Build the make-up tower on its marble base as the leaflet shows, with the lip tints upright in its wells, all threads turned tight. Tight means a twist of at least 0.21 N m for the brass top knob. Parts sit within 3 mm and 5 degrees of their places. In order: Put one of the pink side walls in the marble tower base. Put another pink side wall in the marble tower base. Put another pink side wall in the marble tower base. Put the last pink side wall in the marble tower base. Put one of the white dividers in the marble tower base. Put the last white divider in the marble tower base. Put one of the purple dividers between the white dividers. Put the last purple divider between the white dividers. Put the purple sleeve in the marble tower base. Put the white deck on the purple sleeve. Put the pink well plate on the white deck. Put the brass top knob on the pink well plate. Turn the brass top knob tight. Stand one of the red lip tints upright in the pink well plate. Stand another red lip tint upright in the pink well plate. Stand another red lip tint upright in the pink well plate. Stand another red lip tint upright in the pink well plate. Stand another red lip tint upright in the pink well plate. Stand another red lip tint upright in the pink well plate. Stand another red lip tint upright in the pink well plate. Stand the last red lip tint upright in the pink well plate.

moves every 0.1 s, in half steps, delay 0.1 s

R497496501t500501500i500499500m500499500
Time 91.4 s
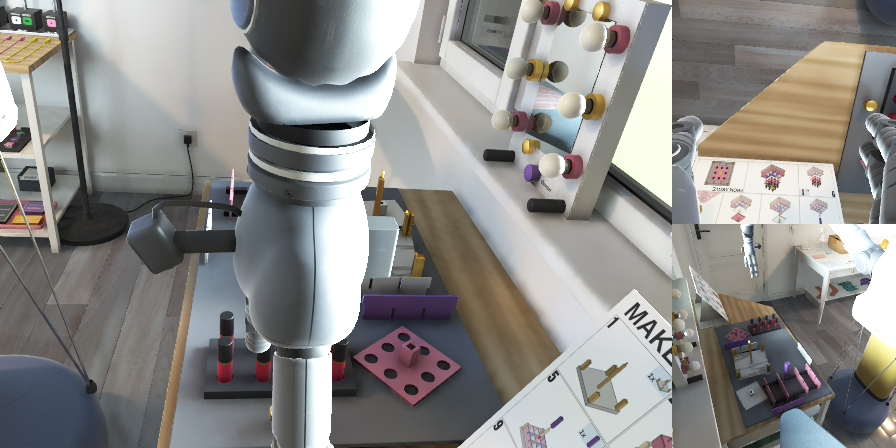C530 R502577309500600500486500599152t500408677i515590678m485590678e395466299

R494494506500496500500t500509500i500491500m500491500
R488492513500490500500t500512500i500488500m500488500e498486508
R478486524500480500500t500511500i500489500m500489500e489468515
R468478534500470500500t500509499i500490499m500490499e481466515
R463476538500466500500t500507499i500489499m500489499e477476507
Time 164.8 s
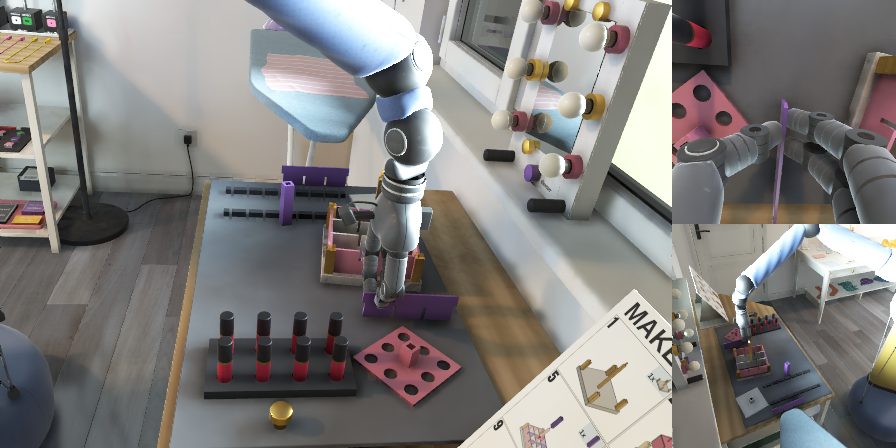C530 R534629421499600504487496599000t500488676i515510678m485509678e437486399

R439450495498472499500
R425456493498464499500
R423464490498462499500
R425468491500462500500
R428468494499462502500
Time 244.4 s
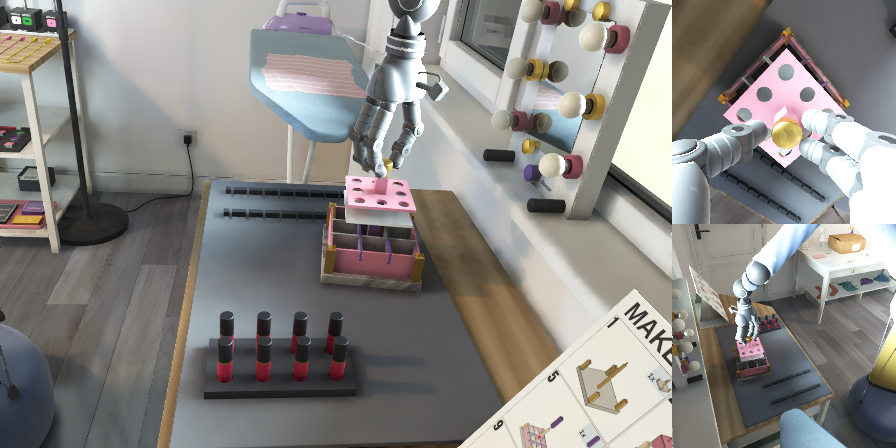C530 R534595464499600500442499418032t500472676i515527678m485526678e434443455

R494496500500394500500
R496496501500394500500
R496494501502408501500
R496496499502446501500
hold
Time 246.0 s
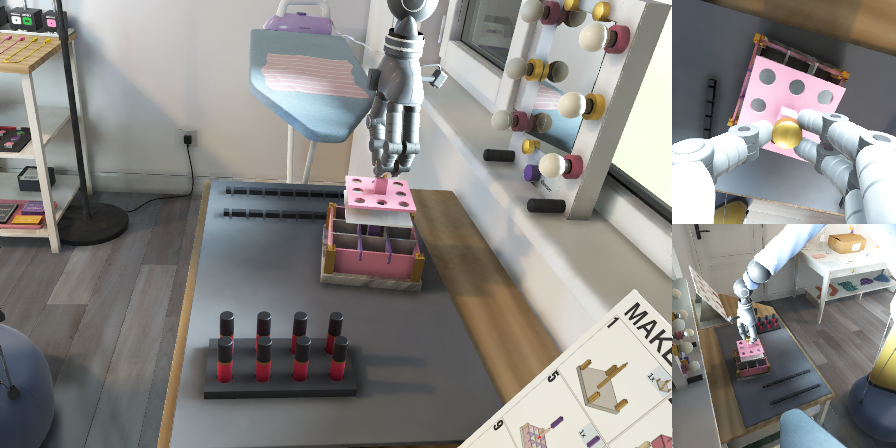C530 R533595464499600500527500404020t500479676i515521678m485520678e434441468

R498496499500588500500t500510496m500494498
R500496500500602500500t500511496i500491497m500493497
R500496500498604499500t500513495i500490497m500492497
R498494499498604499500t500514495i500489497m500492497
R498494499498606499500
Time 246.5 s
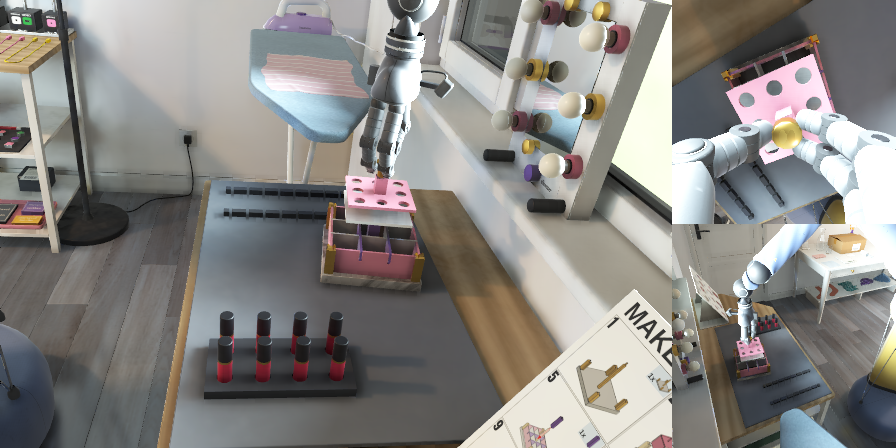C530 R534595464500600500441500419018t500479676i515521678m485519677e434444452

R499496497500606500500m500492497e514534448
R499496497500606500500i500489496
R497494497498604499500
R497496497498604499500
R496496499500606500500
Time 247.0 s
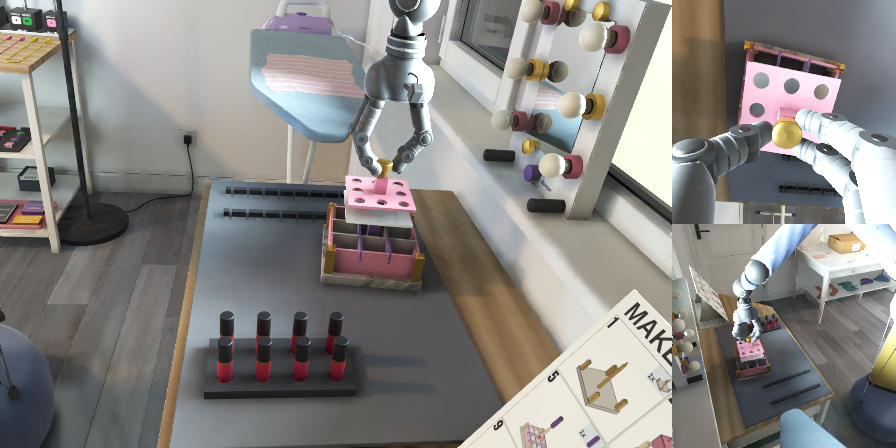C530 R534595464500600500400500505018t500479676i515520678m485519677e436451437

R496494499500606500500
R496494499500604500500
R494496498498604499500
R494496498498604499500e517546468
R494496498500606500500
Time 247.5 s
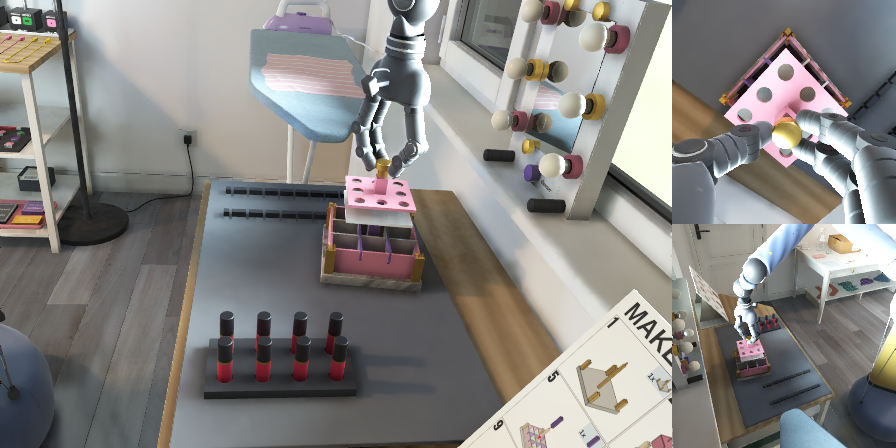C530 R534595463500600500449500586018t500479676i515520678m485519677e437462423

R494496500500604500500
R494494500500606500500
R494494500500606500500e517548478
R496496501500606500500
R495496503500604500500
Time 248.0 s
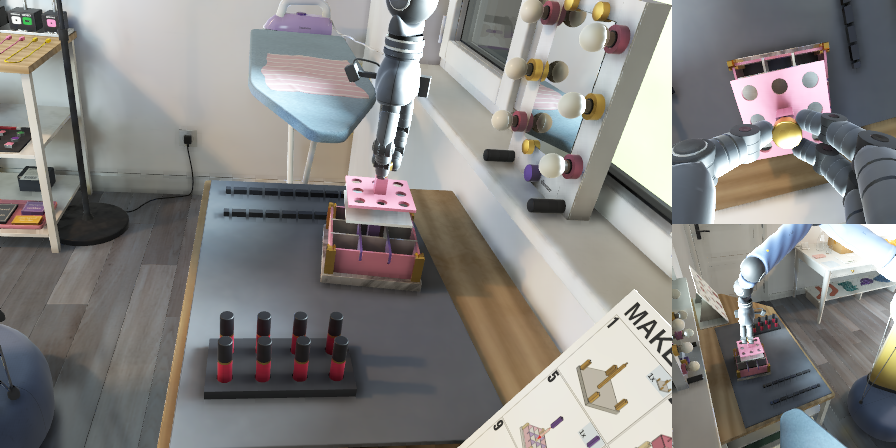C530 R533595463500600500542500591018t500479676i515520678m485519677e439474413

R495494503500606500500
R496496501500604500500
R497496503500602500500e515540492
R497494503500600500500
R497494503498600499500
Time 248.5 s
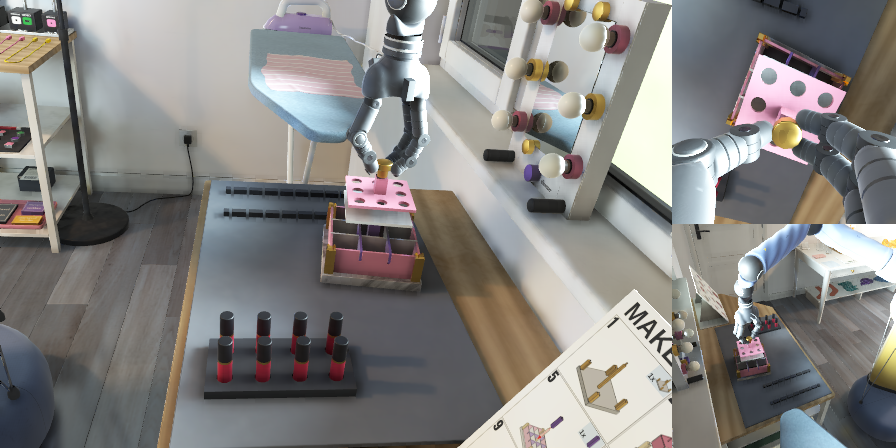C530 R533595464500600500599500517018t500479676i515521678m485519677e441485407

R499496504500600500500
R499496502500596500500
R497494501500562500500
hold
R497496501501504498500
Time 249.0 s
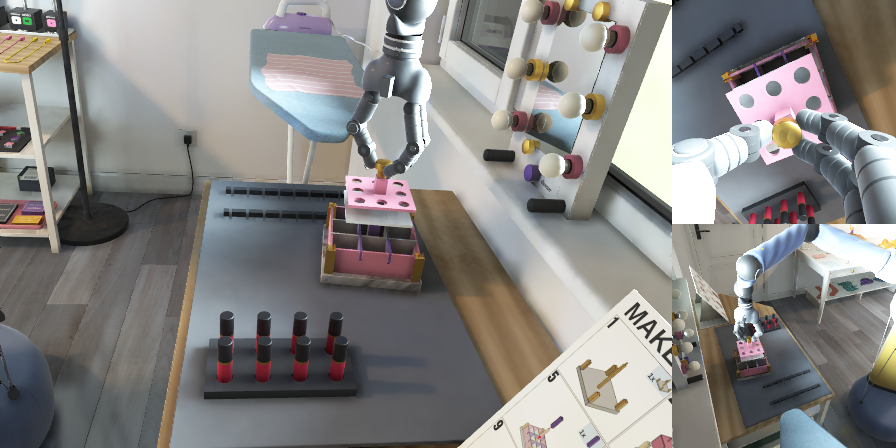C530 R533595464499600499589501454018t500479676i515520678m485519677e443492405

Rt500515494m500493498
R498494499
Rt500512495i500492497m500494498
Rt500505498i500497499m500498499
Rt500499500i500501500m500501500
Rt500498500i500502500m500502500
Rt500497500i500503500m500503500
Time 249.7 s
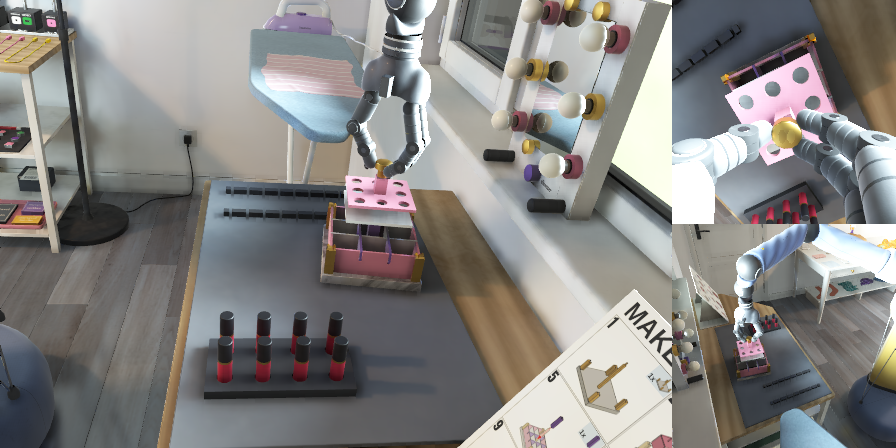C530 R533595464500600500588500453022t500477677i515522678m485520677e443492404

Rt500497500i500504500m500504500
Rt500497500m500504500
Rt500497500
hold
Ri500501500m500502501
R496496499500496500500
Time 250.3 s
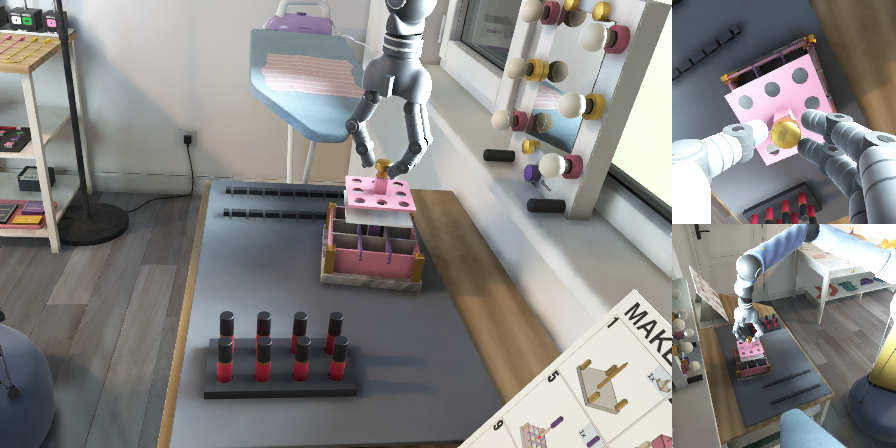C530 R533595464500600500589500454030t500472677i515526678m485525677e443492404

R496496499500462500500
R496496499500424500500
R496496499500404500500e501466523
R496496499500400500500
R497496497500398500500
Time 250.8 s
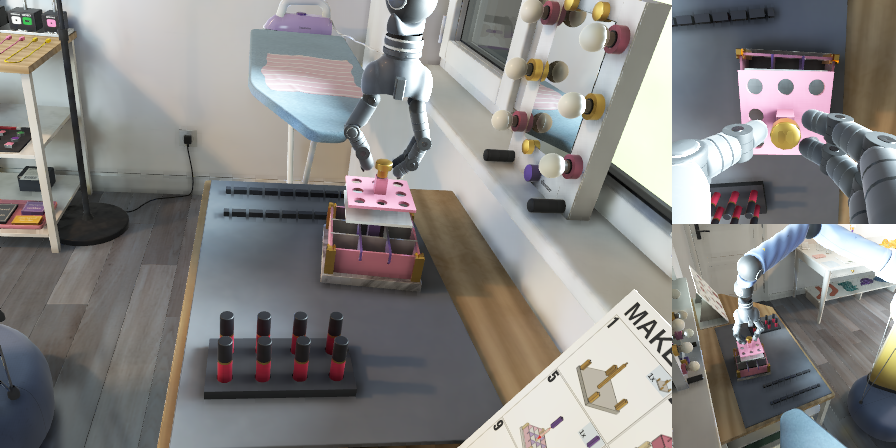C530 R533595464500600499598501517031t500472677i515526678m485526678e442485407

R499496497500400500500
R499496497500400500500
R497496497502400501500e498466527
R499494497503398499500
R498494499501398498500
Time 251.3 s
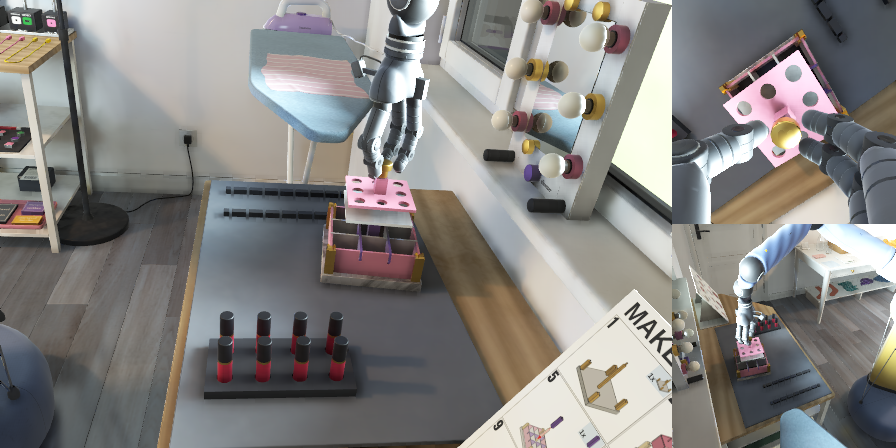C530 R533595463500600500544500590031t500472677i515526678m485526678e440474413

R498496499500394500500
R500496500500394500500e501462542
R499496502500394500500
R497496501500396500500
R497496501503396499500
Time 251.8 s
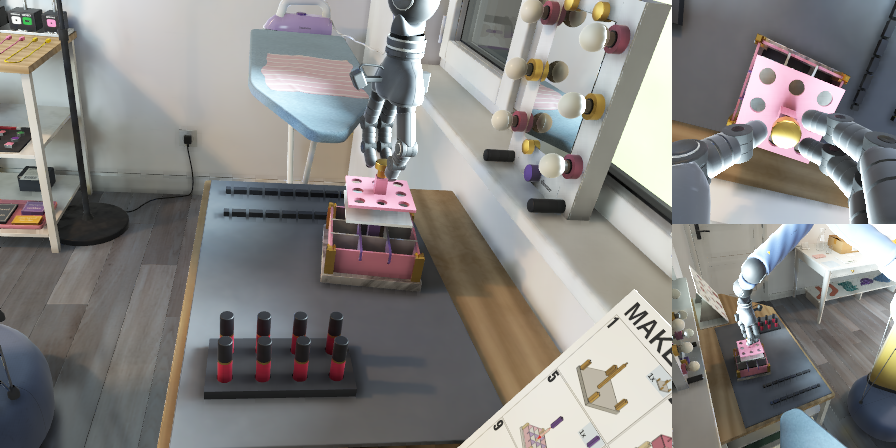C530 R534595463499600499449501586031t500472677i515526678m485526678e438462423

R497496501503394499500e500468546
R497494501500394500500
R497494501500396500500
R497496501502394501500
R496498501503396499500
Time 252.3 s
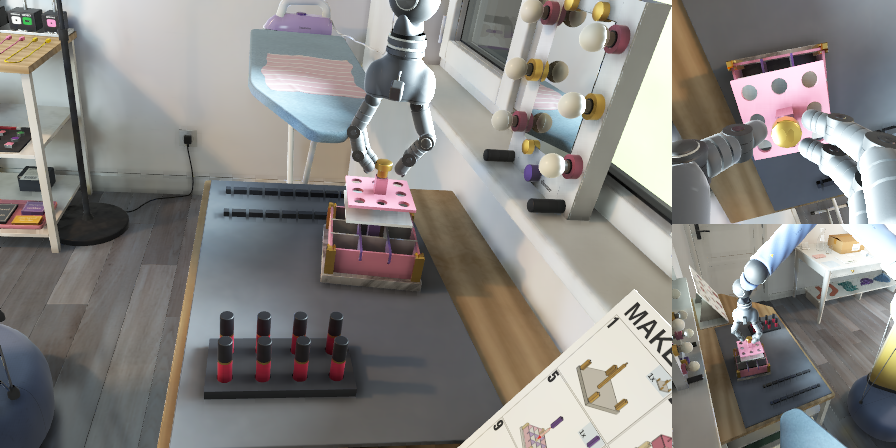C530 R534595464499600499400499505031t500472677i515526678m485526678e436452437

R496496501501396498500
R495494503501396498500
R495494503502394501500
R496496501502394501500
R496498499500394500500e507490565
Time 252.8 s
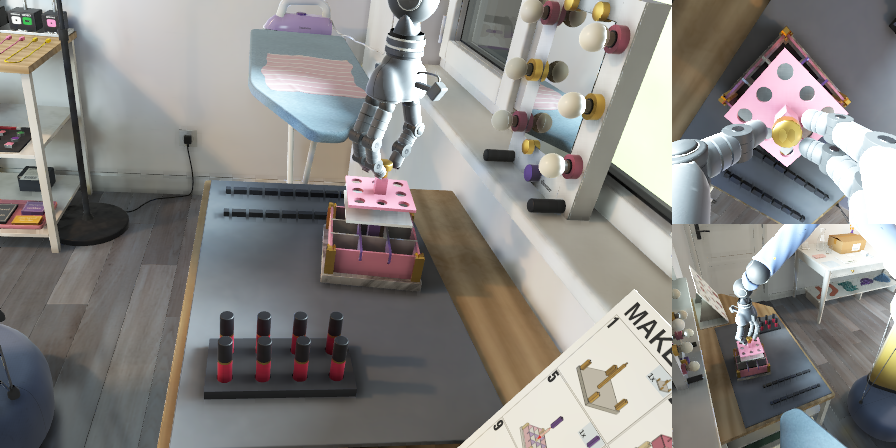C530 R534595465499600500440499420031t500472677i515526678m485526678e435444451

R494496500501396498500
R494496500502396501500
R494496498502396501500
R496496499503418499500
R496496499501460498500
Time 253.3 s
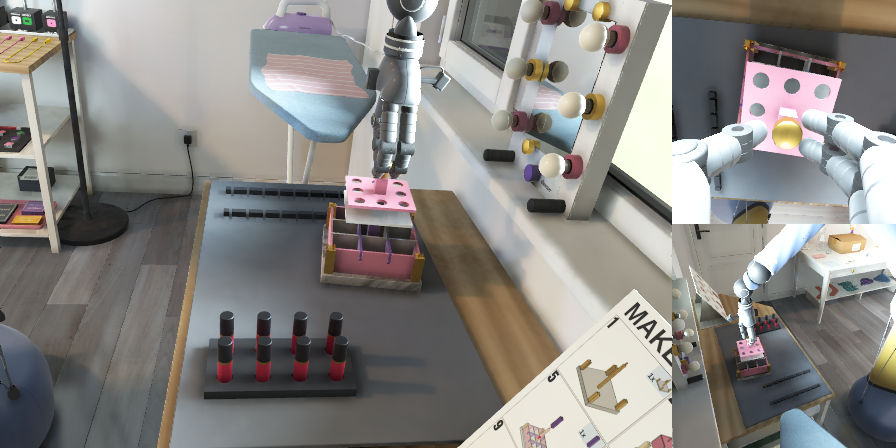C530 R533595465500600500528500404031t500472677i515526678m485526678e434441467

hold
R496496499500500500500
Rt500505500i500495500m500495500
hold
R497496501t500505500i500495500m500495500
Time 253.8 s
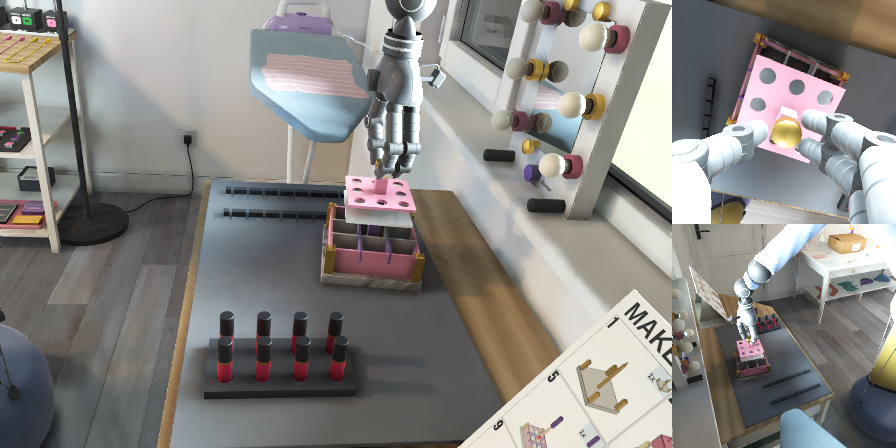C530 R533595464500600499532500405025t500475677i515523678m485523678e434441468

Rt500505500i500495500m500494500
Rt500505500i500499500m500495500
Rt500501500m500499500
Rt500506497i500495498m500496498
Rt500511495i500490496m500492496
hold
Ri500491497m500492497
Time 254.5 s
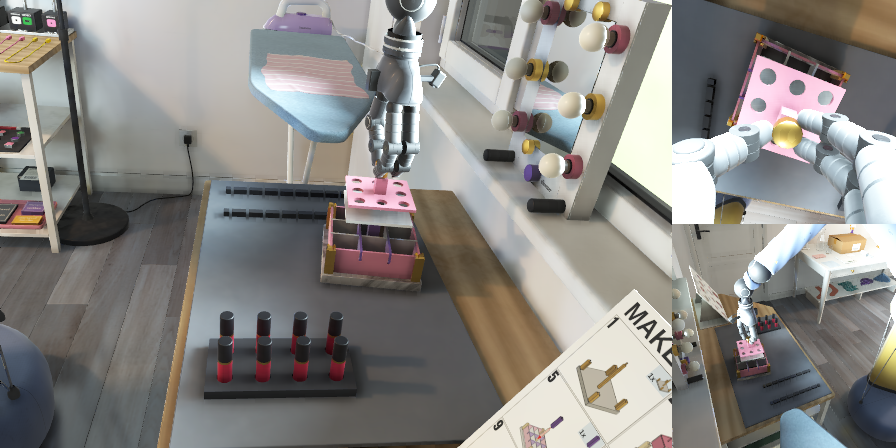C530 R533595464500600499532500405019t500479676i515521678m485520678e434441468

R498496499500524500500
R500496500500566500500
R500496500500594500500
R500496500500604500500t500511496i500491497m500491497
R500494500500604500500t500513495i500490497m500490497
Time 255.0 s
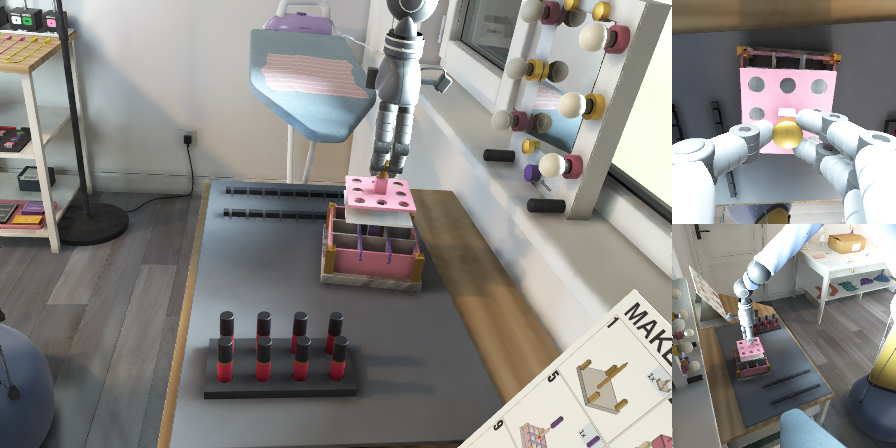C530 R533595464499600500471500404019t500479676i515521678m485520678e434443457

R498496499498604499500t500514495i500488497m500489497e513528447
R499496497498606499500
R499494497498606499500
R499496497500604500500i500489496m500490496
R499496497500606500500
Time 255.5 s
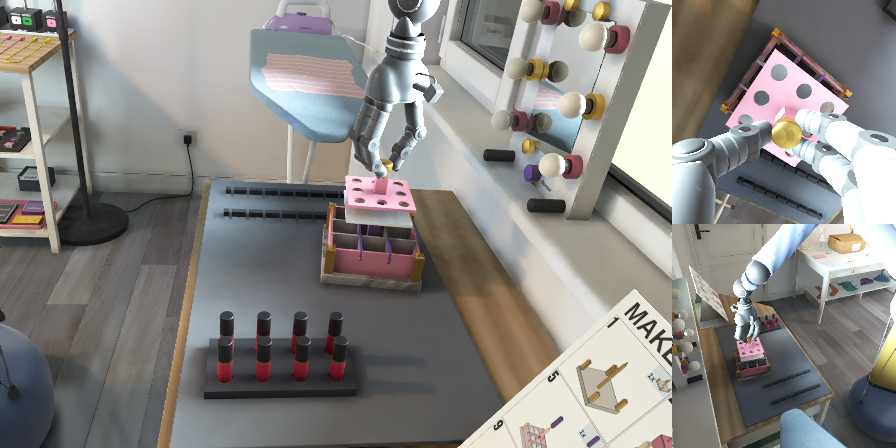C530 R534595464500600500408500461018t500479676i515520678m485519678e435449440

R497496497498606499500e515542454
R497496497498606499500
R496496499500604500500
R497496497500604500500
R494496498500604500500e515546465
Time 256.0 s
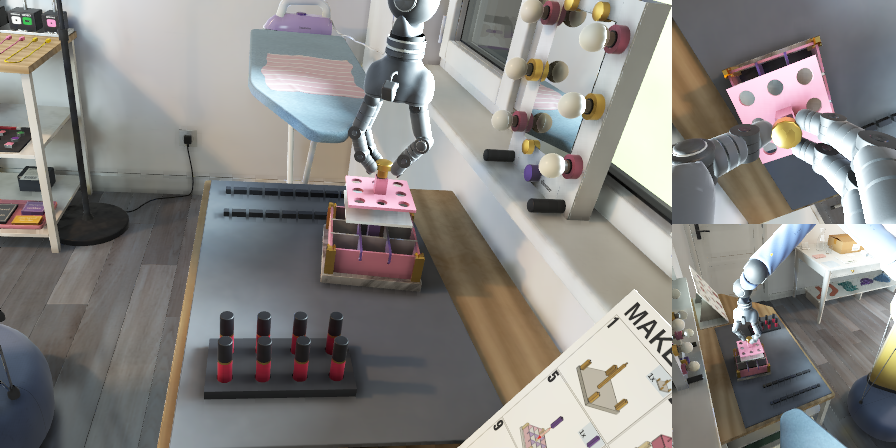C530 R534595464500600500416500555018t500479676i515520678m485519678e437459426

R494496498500606500500
R494496498500604500500
R494496498500604500500
R494496500499606502500
R494496500499606502500
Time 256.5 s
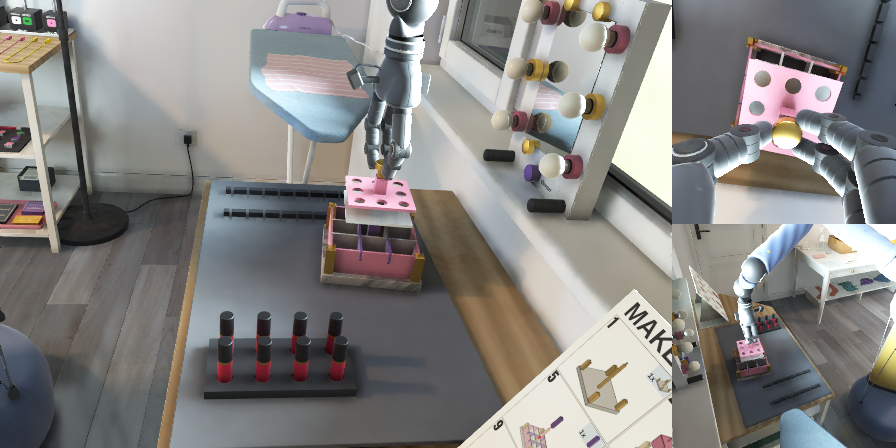C530 R534595463500600500509500600018t500479676i515520678m485519678e439471415

R496496501500606500500e516546482
R496496501498606499500
R495496503498604499500
R495496503500602500500
R495496503500602500500
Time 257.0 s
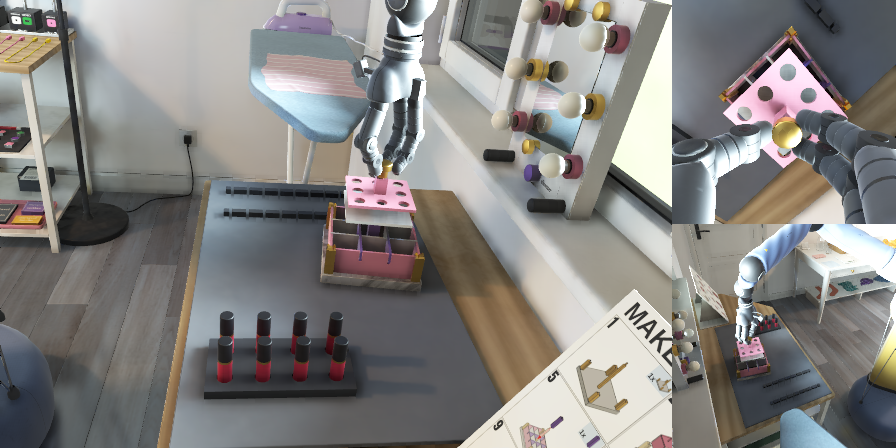C530 R533595463500600499583500556018t500479676i515520678m485519678e441482408

R497496503500600500500
R497494503500600500500e512536495
R497494503500600500500
R497496501500588500500
R497496501501550498500
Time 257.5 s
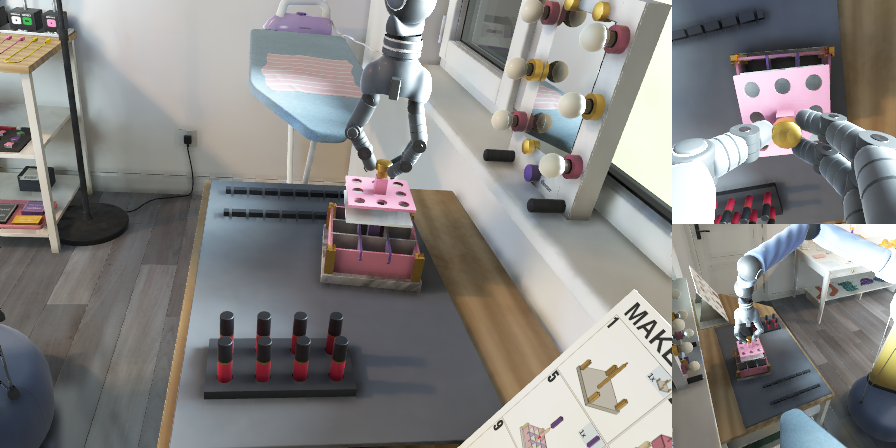C530 R533595464499600499595500467018t500479676i515520678m485519678e443492405

R497494501501516498500
R497494501500502500500
hold
hold
Rt500510497i500493498m500494498
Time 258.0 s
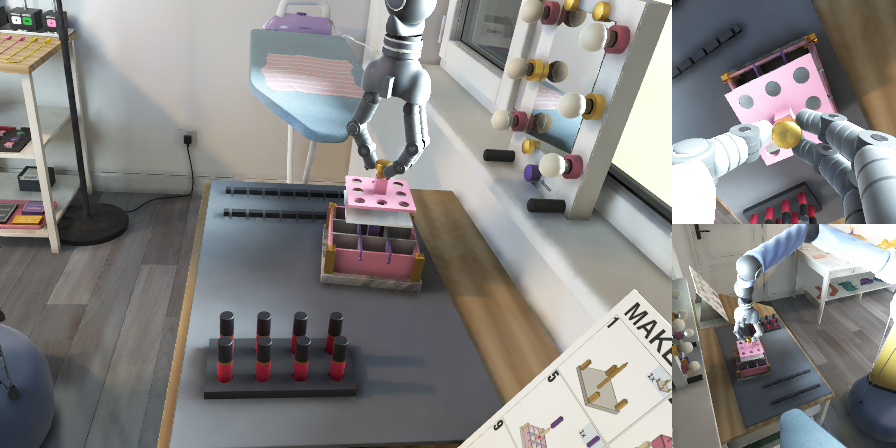C530 R533595464499600499589500454018t500479676i515520678m485519678e443492404

R498496499t500502499i500498499m500498499
Rt500499500i500501500m500501500
Rt500498500i500503500m500503500
Rt500497500i500504500m500504500
Rt500496500i500505500m500505500
Rt500495499m500505500
Rt500497500
